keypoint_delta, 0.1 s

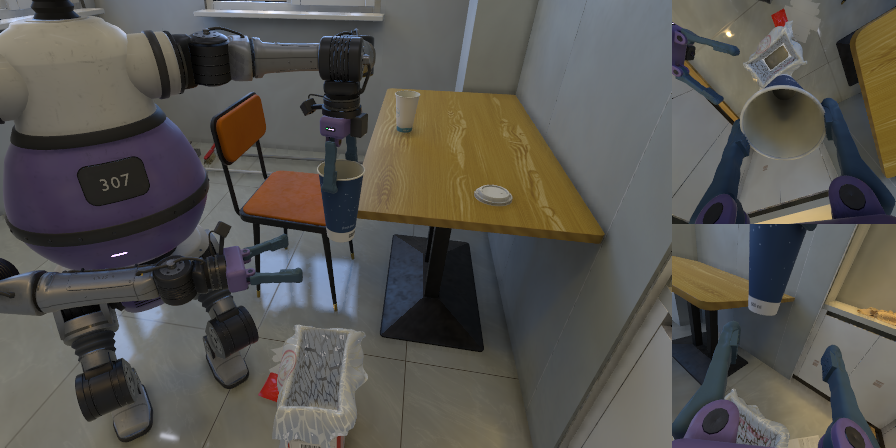R -91 485 617, 95 0 33, 33 0 -95, 100. L 11 344 697, 0 100 0, 44 -1 90, 88. Camera 1261, 0 55 83, 100 0 0

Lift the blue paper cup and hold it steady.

R500500500 L483498470498501496502500504
